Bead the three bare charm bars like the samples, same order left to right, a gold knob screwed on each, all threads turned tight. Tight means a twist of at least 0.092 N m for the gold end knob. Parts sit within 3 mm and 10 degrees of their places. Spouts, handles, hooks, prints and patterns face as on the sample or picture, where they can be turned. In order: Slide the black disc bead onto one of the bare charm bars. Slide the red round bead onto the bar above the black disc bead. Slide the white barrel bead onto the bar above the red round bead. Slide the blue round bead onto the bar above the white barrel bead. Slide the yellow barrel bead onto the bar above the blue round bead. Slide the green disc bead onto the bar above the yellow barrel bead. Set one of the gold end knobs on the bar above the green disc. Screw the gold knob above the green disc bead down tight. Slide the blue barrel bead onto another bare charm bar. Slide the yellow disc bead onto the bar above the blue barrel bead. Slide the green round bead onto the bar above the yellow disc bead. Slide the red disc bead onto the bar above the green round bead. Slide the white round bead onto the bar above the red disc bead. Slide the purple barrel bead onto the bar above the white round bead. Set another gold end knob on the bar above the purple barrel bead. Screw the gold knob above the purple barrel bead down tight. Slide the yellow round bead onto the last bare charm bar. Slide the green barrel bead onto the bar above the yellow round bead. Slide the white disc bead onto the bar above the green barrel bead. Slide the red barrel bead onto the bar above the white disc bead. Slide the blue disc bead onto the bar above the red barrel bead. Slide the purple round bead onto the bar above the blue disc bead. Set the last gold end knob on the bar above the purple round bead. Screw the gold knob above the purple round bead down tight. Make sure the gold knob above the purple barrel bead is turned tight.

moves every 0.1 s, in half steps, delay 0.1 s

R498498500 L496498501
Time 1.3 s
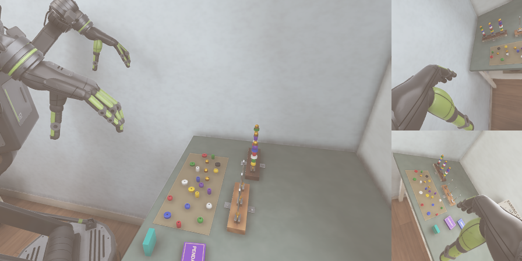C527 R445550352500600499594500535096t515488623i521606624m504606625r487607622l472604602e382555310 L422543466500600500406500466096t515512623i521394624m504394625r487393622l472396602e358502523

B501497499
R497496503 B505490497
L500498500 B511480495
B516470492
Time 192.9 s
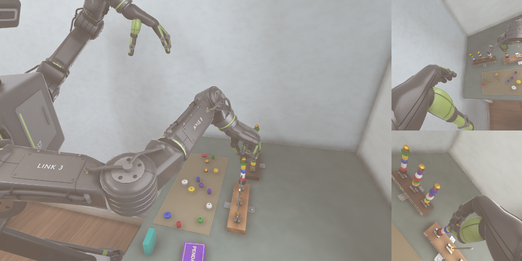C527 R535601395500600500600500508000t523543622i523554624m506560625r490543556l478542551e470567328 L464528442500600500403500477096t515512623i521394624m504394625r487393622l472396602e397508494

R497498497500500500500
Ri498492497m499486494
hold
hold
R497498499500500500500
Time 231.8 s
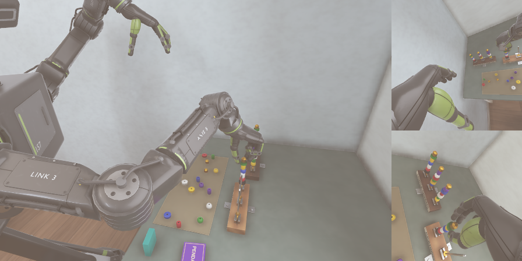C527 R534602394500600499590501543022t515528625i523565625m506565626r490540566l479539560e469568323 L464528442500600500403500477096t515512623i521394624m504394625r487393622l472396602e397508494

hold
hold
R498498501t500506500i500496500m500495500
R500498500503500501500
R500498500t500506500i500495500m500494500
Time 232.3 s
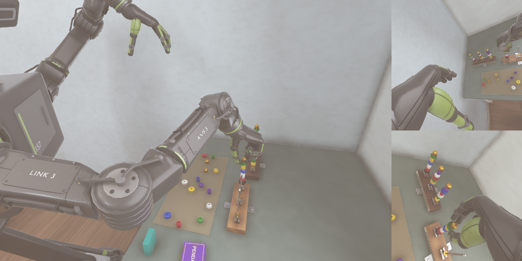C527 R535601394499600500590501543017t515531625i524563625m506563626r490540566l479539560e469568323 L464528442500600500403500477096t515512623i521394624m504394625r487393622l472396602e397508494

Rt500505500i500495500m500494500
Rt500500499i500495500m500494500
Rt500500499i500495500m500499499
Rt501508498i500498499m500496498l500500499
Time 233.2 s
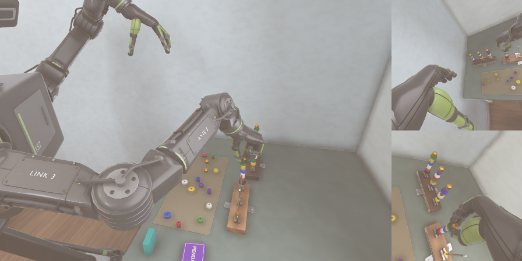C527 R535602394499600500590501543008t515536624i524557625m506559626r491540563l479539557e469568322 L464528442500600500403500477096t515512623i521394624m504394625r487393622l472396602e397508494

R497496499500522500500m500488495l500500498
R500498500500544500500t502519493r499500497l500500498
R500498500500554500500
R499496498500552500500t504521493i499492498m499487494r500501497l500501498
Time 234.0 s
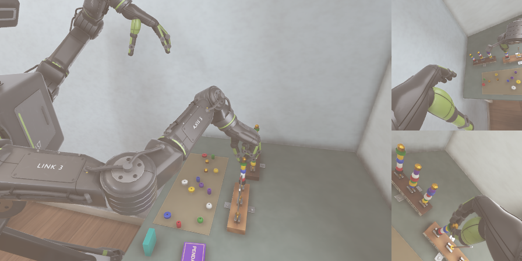C527 R535601394499600500600501503006t511536624i524556624m506559626r490541557l478541552e470567329 L464528442500600500403500477096t515512623i521394624m504394625r487393622l472396602e397508494

R499498498500502500500t509527488i498491496r500501499
R499496498500516500500t508526489i497489496m501487494r499501499
R500496500500528500500r499501499
R500498500500522500500
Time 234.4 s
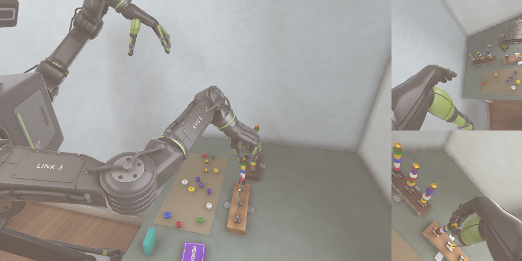C527 R535601394499600500600501495006t513536624i524557625m507557625r490542556l478542551e470567332 L464528442500600500403500477096t515512623i521394624m504394625r487393622l472396602e397508494

hold
hold
R498498501500496500500t507521492i498491496m498490495
R498498501500492500500t502507498i499497499m499496499
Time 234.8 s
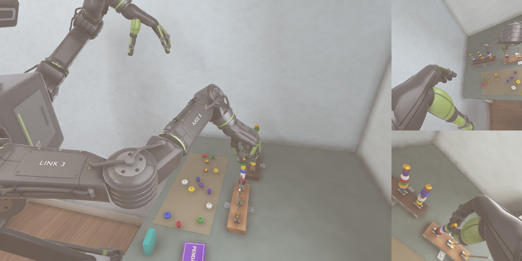C527 R535601394499600500599501489006t512536624i524557625m507557625r490543556l478542551e470567333 L464528442500600500403500477096t515512623i521394624m504394625r487393622l472396602e397508494

R497498499502484499500t500499500i500501500m500501500
R497498499502474499500t500497500i500503500m501503500
R497498499501450502500t500496500i500505500m501505500
R498498501501426502500t502493500i500508500m500508500r500499504l500498504e497502458
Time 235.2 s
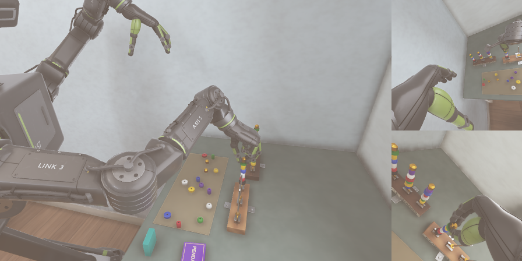C527 R535601394499600500600501505012t512533624i524560625m507560626r490543556l478542551e469568328 L464528442500600500403500477096t515512623i521394624m504394625r487393622l472396602e397508494

R497498499500414500500t502495500i500505500m500507499r500499503l500499503
R497498497502418499500t502497500m499503500r500498506l501498505
R499498498502448499500t501500500r500499504l501499502
Rl500500502
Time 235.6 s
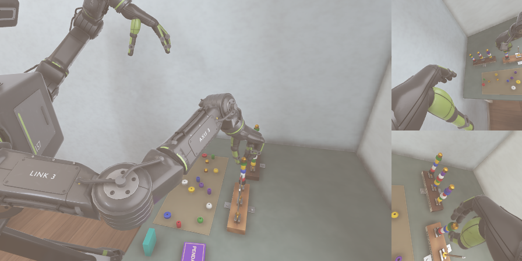C527 R535602394499600500580501560023t514528624i524565625m507567625r490541561l478540555e469569322 L464528442500600500403500477096t515512623i521394624m504394625r487393622l472396602e397508494

Rm500499500r500500502l500500502
Rt501500500r500500502
Rt501505500i500496500m500495500r500500504l501499503
R497498497m500495500r500500503
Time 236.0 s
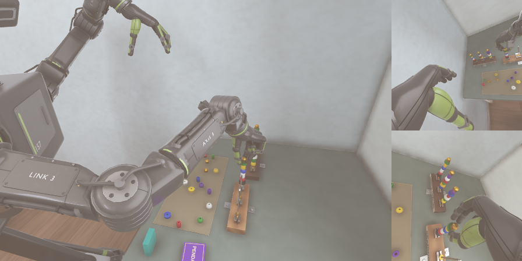C527 R535601394499600500578501562022t515528624i524565625m506565625r490540564l478539557e469569322 L464528442500600500403500477096t515512623i521394624m504394625r487393622l472396602e397508494

R496498495t500505500i500496500m500495500
Rt500505500i499496500m500494500
Rt500504500i500496501m500499500
R497498499i500496500
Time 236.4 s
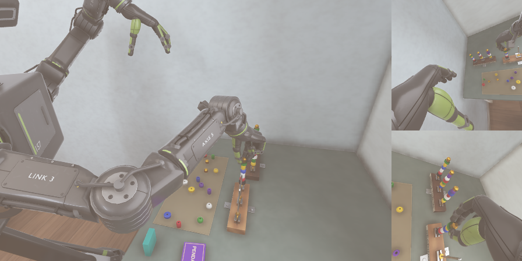C527 R535601394499600500578500562011t515534625i524560625m507560626r490540566l479539559e469569321 L464528442500600500403500477096t515512623i521394624m504394625r487393622l472396602e397508494

Rt500505498i500498499m500495498
Rt501514495i498494497m499490496r500500498l500501498
Rt502520493i498492497m499488495r500500497l501500497
Rt502519493i498492497l501501497
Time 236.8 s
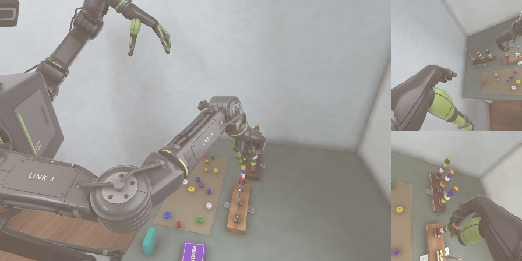C527 R535601394499600500578501562008t515536624i524558625m506559625r490541564l479539558e469569321 L464528442500600500403500477096t515512623i521394624m504394625r487393622l472396602e397508494

Rr500500497l501501497
Ri498492497r500500497
R497498499500504500500l500500498
R497498499500522500500r500500497l500500498
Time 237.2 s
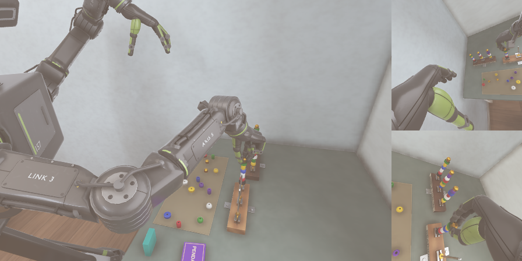C527 R535601394499600500579500561007t515536624i523558625m506559625r490540561l479540555e469569321 L464528442500600500403500477096t515512623i521394624m504394625r487393622l472396602e397508494

R497498499500544500500
R497498499500554500500r500501497l500501498
R499496498500552500500
R499496498500534500500t504519493i499492497m500488495r500501498l500501498
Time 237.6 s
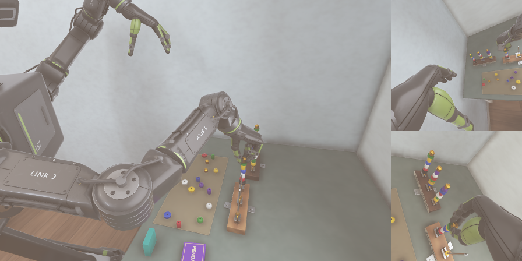C527 R534601394499600501595501530007t512537624i523557625m506560626r490541558l478541552e469568324 L464528442500600500403500477096t515512623i521394624m504394625r487393622l472396602e397508494

Rt506521491i498491496m500487494r500501498
Rt508524490i498491496m499486493l500501499
Rt508525489i498490496m498485493r500501499
R499496496500502500500
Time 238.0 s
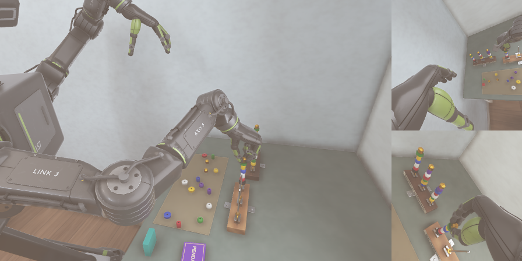C527 R534601394499600501597501525006t512537624i524556624m506559625r490542556l478542551e469568325 L464528442500600500403500477096t515512623i521394624m504394625r487393622l472396602e397508494

R499496496500514500500t508525489e503490507
R501496497500524500500
R501496497500520500500
Rt506524490m501489495
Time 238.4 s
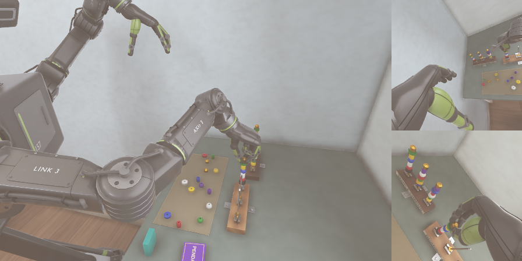C527 R534602394499600500599501513004t512538623i525557625m504556625r490542556l478542551e469567327 L464528442500600500403500477096t515512623i521394624m504394625r487393622l472396602e397508494

hold
hold
R499496498500514500500
R498496501500524500500
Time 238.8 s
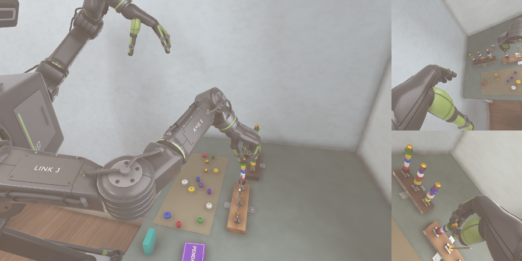C527 R534602394499600500600501508004t512538623i525557625m505557625r490542556l478542551e470567328 L464528442500600500403500477096t515512623i521394624m504394625r487393622l472396602e397508494

R498496501500518500500
hold
hold
R499496498500508500500
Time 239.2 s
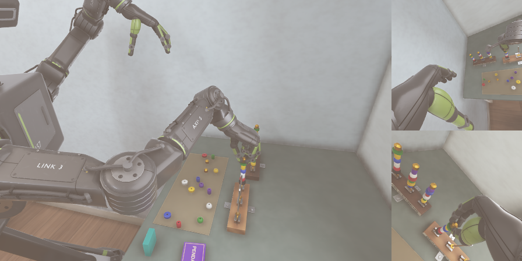C527 R534601394499600500600501501004t511538623i525557625m505557625r490542556l478542551e470567329 L464528442500600500403500477096t515512623i521394624m504394625r487393622l472396602e397508494

R499496498500514500500t509524490m500488494
R497496499500512500500
hold
hold
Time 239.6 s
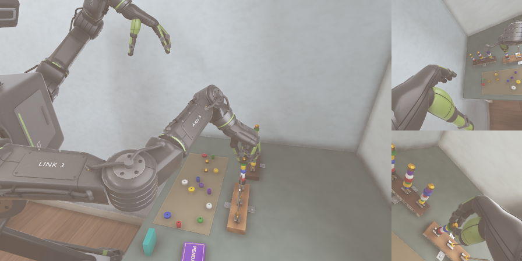C527 R534601394499600500600501493004t510538623i525556624m505558625r490542556l478542551e470567331 L464528442500600500403500477096t515512623i521394624m504394625r487393622l472396602e397508494

R499496498
hold
R499496498500504500500t511524489m500487493
R499496498500512500500
R499496498500514500500
hold
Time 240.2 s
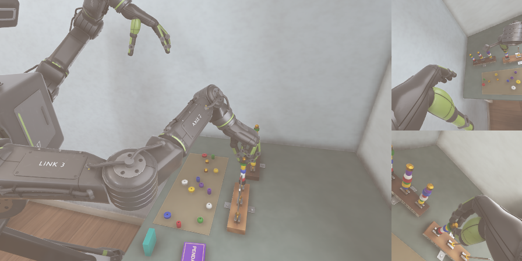C527 R534602394499600500599501489004t510538623i525556624m505557625r490542556l478542551e470567333 L464528442500600500403500477096t515512623i521394624m504394625r487393622l472396602e397508494

hold
Rt511521491m501491496r499501500
Rt509516495i498498499m501490495
Rt506497502i497516504m500485483r500500501l500500501
Rt503474504i496533503m499483467r500498504l501498502
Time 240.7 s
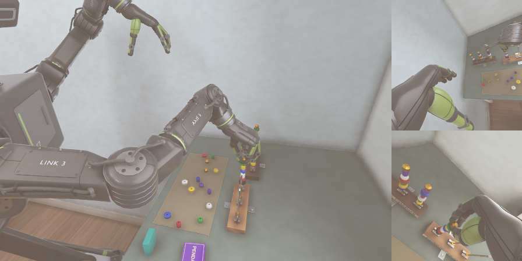C527 R534602394499600500599501487005t511537623i525559625m506556624r490543556l478542551e470566333 L464528442500600500403500477096t515512623i521394624m504394625r487393622l472396602e397508494

Rt502458501i492543498m499491458r501496505l501499503
Rt501458498i493532496m501500469r500499504l500499504
Rt501473496r500500503l500498506
Ri498505498m501501494r500500502
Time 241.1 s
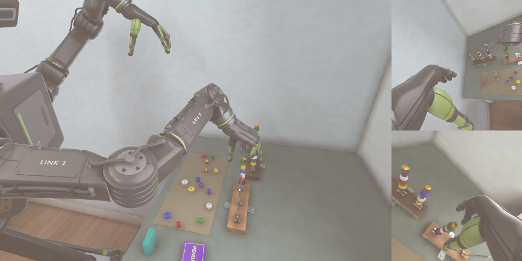C527 R535601394499600500599501487063t515495625i517603625m505543578r490540561l478541555e470566333 L464528442500600500403500477096t515512623i521394624m504394625r487393622l472396602e397508494

Rr500500502l501499503
R497496499t500506501i499495501r500500504l501500502
R497488499t500514501i499488500r500500503
R497478499t500515501i500490500
